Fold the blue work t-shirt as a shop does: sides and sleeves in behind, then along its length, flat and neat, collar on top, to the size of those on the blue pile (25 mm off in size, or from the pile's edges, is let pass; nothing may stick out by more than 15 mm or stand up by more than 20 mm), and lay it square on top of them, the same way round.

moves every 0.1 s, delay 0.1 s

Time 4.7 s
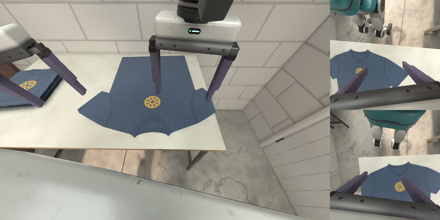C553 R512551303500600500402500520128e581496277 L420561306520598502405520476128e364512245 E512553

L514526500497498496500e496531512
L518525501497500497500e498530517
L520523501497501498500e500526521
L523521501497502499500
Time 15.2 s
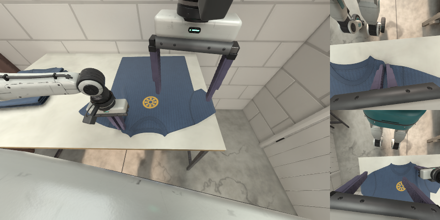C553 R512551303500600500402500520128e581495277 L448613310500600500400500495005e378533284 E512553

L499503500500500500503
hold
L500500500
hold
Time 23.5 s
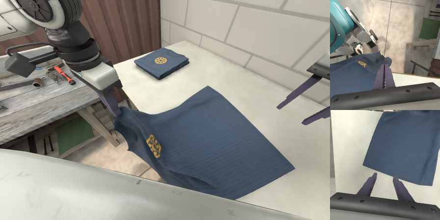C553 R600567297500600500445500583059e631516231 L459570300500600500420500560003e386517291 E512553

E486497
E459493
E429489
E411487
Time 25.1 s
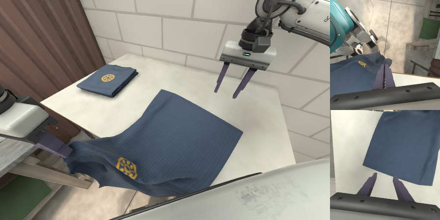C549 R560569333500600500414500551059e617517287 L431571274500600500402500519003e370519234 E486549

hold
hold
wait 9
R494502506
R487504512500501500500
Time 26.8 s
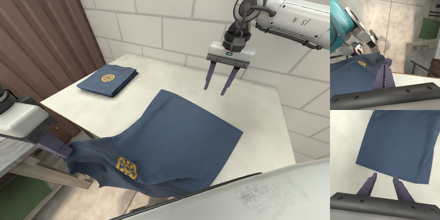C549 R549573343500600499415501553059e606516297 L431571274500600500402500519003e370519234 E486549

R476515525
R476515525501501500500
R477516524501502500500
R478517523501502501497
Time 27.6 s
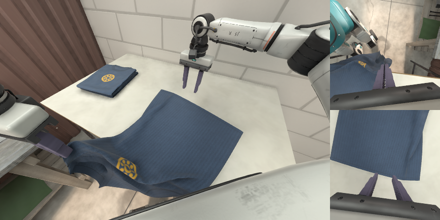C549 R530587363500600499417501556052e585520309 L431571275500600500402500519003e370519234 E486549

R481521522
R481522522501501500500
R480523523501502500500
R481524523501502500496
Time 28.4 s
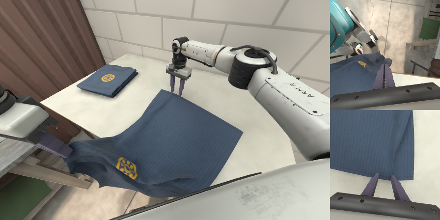C549 R516610379500600500420500561045e554534315 L431571274500600500402500519003e370519234 E486549

R500511500
hold
hold
hold
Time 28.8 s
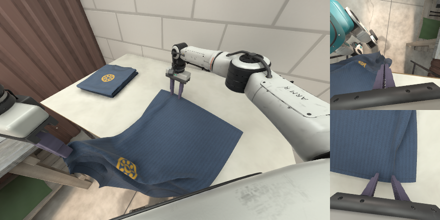C549 R516613379500600500420500561045e554536315 L431571274500600500402500519003e370519234 E486549

hold
R500501500
R500502500
hold
R500501500
R500502500
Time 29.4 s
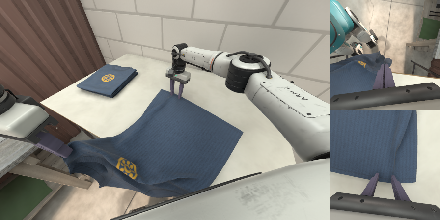C549 R516613379500600500420500561045e554536314 L431571274500600500402500519003e370519234 E486549

hold
R500502500
hold
R500501500
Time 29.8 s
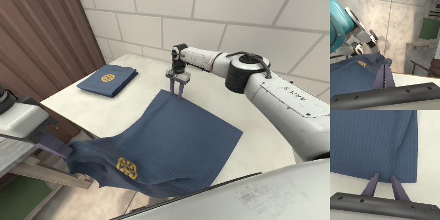C549 R516614379500600500420500561045e554536314 L431571274500600500402500519003e370519234 E486549

R500501500
R500502500
R500502500
R500502500
hold
R500502500
hold
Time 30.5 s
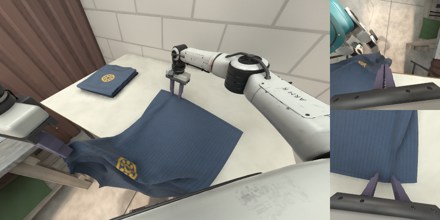C549 R516614379500600500420500561045e553536315 L431571275500600500402500519003e370519234 E486549

hold
R500503500500500500493
hold
R500502500
hold
R500502500500500500494
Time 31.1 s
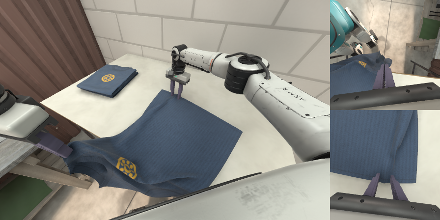C549 R516614379500600500420500561039e553536315 L431571275500600500402500519003e370519234 E486549

hold
hold
R500503500
R500503500499500500495
hold
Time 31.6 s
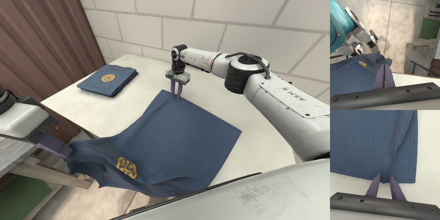C549 R516614379500600500421500561028e552537315 L431571275500600500402500519003e370519234 E486549

hold
hold
R501502500500500500493
hold
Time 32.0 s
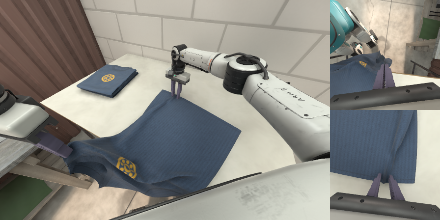C549 R516614379500600500421500561021e552537314 L431571275500600500402500519003e370519234 E486549

R501503500
hold
R501503500500500500494
hold
hold
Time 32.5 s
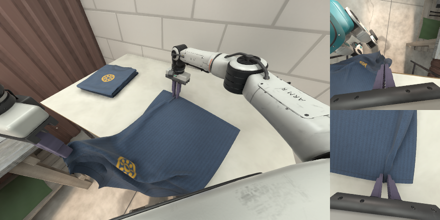C549 R516614379500600500421500561016e553537315 L431571275500600500402500519003e370519234 E486549

hold
R501503500500500500494
hold
hold
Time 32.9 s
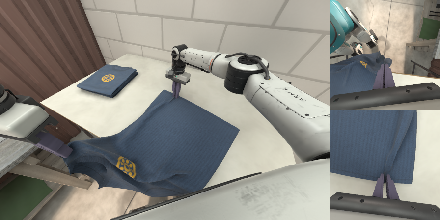C549 R516614379500600500421500561010e553537315 L431571275500600500402500519003e370519234 E486549

hold
R500504500500500500497
hold
R501503500
hold
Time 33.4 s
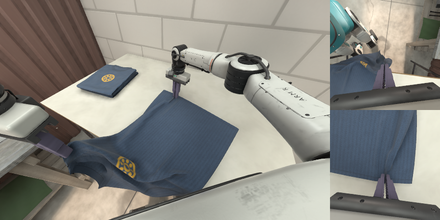C549 R516614379500600501421499561006e553537315 L431571275500600500402500519003e370519234 E486549

hold
hold
hold
R500504500
hold
hold
hold
hold
R501503500
hold
hold
hold
R500504500
hold
hold
hold
hold
hold
R501503500
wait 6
R500504500
hold
hold
R501503500
hold
hold
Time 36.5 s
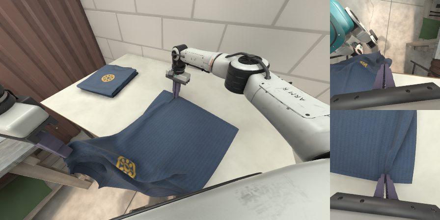C549 R516614379500600501421499561006e553537315 L431571275500600500402500519003e370519234 E486549

hold
hold
hold
hold
hold
hold
hold
hold
hold
R500504500
hold
R501503500
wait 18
R500502500
hold
hold
R501501500
hold
hold
R500501500
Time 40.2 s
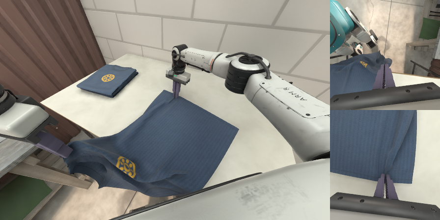C549 R516614379500600500421500561006e554536315 L431571275500600500402500519003e370519234 E486549

hold
hold
R500501500500500500504
hold
R500501500500500500495
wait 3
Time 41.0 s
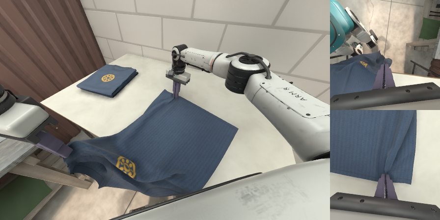C549 R516614379500600500421500561004e554536315 L431571275500600500402500519003e370519234 E486549

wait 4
R502492500500501500500 L497496501501503501500
R505482499502502501500 L494490502502506502500
R508469499503504501500 L490484504504510502500
R511461498504505502500 L488480505505513503500
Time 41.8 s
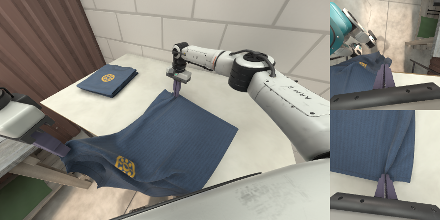C549 R518609379499600503422498563004e561532315 L430569275499600502403498525003e370518232 E486549

R511457497504505502500 L486478505505513503500
R512457496504505502500 L487478506505513503500
R512458496504505502500 L487477507506514504500
R511459495504506501500 L486477507506514504500
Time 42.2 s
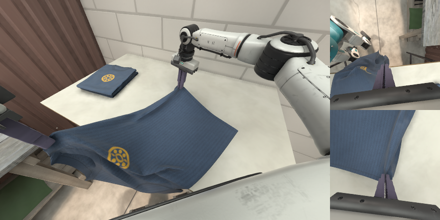C549 R523591378497599510427491568004e574522313 L424559278496599510411492544003e369516229 E486549

R511459494503506501500 L487476508506514504500
R511459494504505502500 L487476508505514504500
R512459493504505502500 L487476508505514504500
R512459492504506502500 L487475509506514504500e498495490
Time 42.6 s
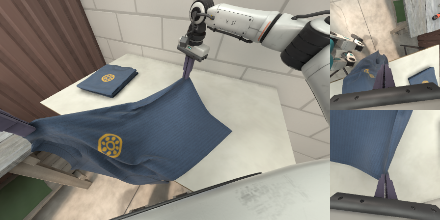C549 R528572375495599516433485573004e583514309 L418548281493598520423482561003e368515226 E486549

R512459491506506503500 L488475510507512504500e500490489
R512460490508506504500 L488474510508509505500e501489491
R514461488509506505500 L489473510508508506500e501492495
R515461486509506506500 L488473511508507507500e501493496
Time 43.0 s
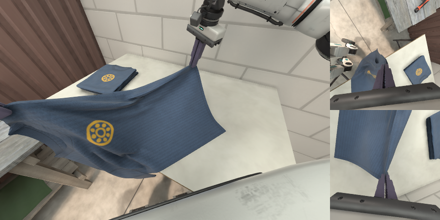C549 R533554371492596527441473577004e594508303 L413537285491595531436471571003e368511223 E486549

R516461485509506506500 L488473512509507507500e501491493
R516461484509506506500 L489473511509507506500e501491492
R515461484509506505500 L488472512509507506500e501494494
R515461485509506505500 L488471513509507506500
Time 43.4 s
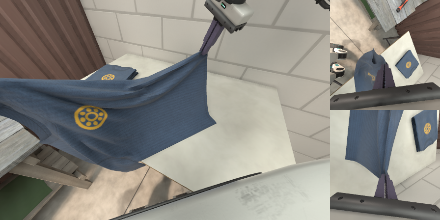C549 R540537364487590542452457576004e605506294 L408525290487589544447456572003e369507220 E486549

R514461486509507506500 L489471513509507507500
R512460487509507506500e515494483 L489470512509507507500
R510460489509506505500e511492485 L489469513509507506500
R508460492510506505500e507492488 L489469513509506506500
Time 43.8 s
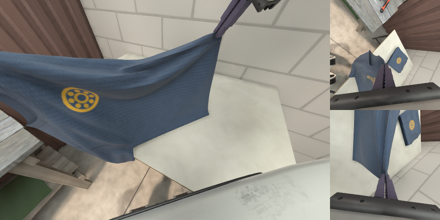C549 R546520358484582555463443574004e612503287 L403512296484581557460442571003e370505220 E486549

R506460495510505506500 L489468514510505507500
R504459497511504506500 L490466514511505507500
R502458499512504506500 L491465515511504507500
R501457500512503506500 L491465517512503507500
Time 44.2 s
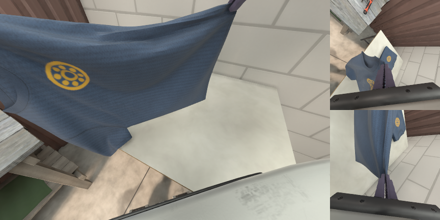C549 R548502356482570569474429566004e613500283 L398498302482570569472429564003e370503220 E486549

R501457501512502506500 L493464518512503507500
R502457501513502506500 L494462519512502507500e504492502
R502456501513502506500 L494460520513502507500e504491503
R502457502512502506500 L495461519513503507500e504493504
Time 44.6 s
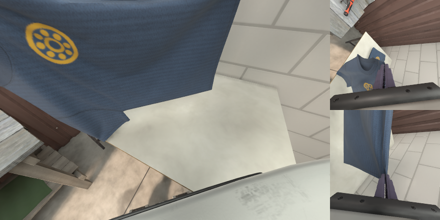C549 R549483356479555581483416552004e613497281 L395481310479555581482417552003e372500222 E486549

R502465502510502504500 L495469516510502505500
R501475501507501503500 L496477512507501504500
R500486501504501502500 L499487506
L500496501502500501500
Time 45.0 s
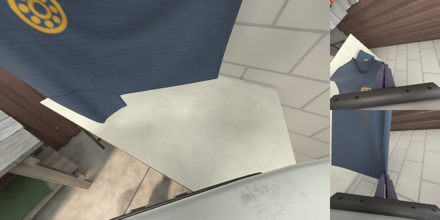C549 R549470356478544587489410542004e612496281 L393470316478544587489410542003e374498224 E486549

L500499500
hold
L500500500
hold
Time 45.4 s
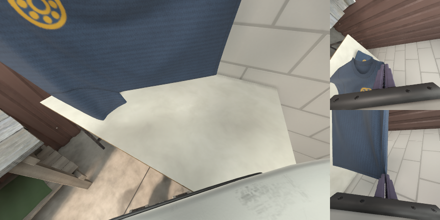C549 R549469357478542588490409541004e612495281 L393469316477542588490409541003e374498224 E486549

B500500497
B500500489
B500500477
R502500499 B500500464
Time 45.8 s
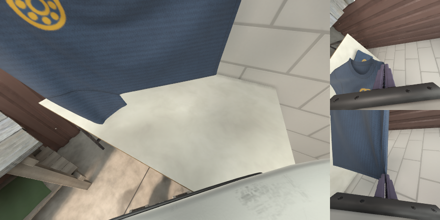C549 R549469357478543588490410541004e613495280 L393469316477542588490409541003e374498226 E486549

L501500501 B500500453
B500500444
R501500500 L501499501 B500500436
L501499500 B500500430
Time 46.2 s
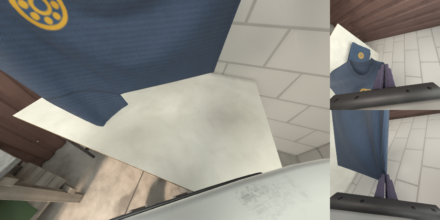C549 R549469356478542588490409541004e614496278 L393469316477542588490409541003e374498228 E486549

B500500426
R501499499 L501500500500501500500 B500500424
B500500424
B500500426
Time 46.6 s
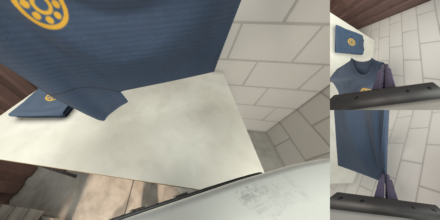C549 R550469356478542588490409541004e612496281 L394469317478542588490409541003e374498224 E486549

R500500500 L500499499 B500500431
B500500437
B500500445
L499500499 B500500455
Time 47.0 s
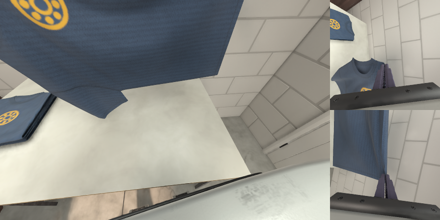C549 R550469356478542588490409541004e614496279 L394469317478543588490410541003e374498227 E486549

R499500500 B500500466
B500500478
L498500499 B500500490
R498500501 L498500498
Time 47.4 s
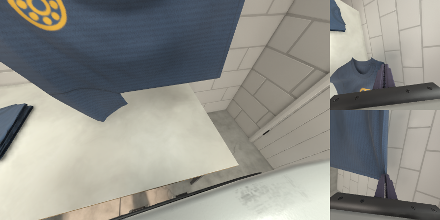C549 R549469356478542588490409541004e612496281 L394469316478542588490409541003e374498224 E486549

Re500497498
hold
hold
hold
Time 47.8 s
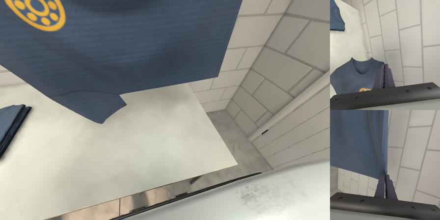C549 R549469357478542588489409541004e612495280 L393469316478542588490409541003e373498224 E486549

L500500500500499500500
L500499500
L500499500
hold
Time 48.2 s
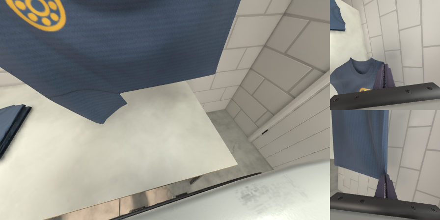C549 R549469357478542588490409541004e612495280 L393469316478543588489409541003e374498224 E486549

hold
E502499
E518493
E545484
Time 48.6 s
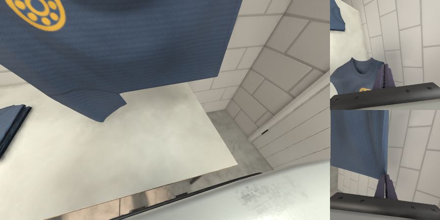C549 R550469356479542588490409541004e613495280 L394469317478542588490409541003e374498225 E486549

E570476
E578473
E563478
hold
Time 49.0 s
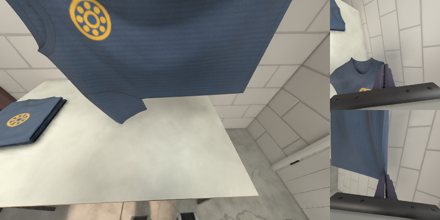C543 R583471336503542591501409542004e623498245 L422471340503542590501409542003e378500257 E502543

hold
hold
hold
hold
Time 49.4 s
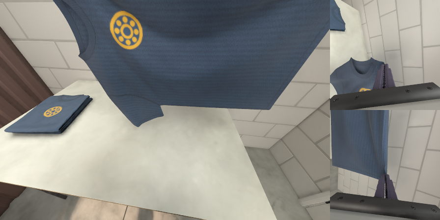C542 R592472328511542590505409542004e624498234 L433472346511542590505409542003e381501268 E507541

hold
hold
hold
R499500506 L499500506
R497501514501500500500 L497501514501500500500
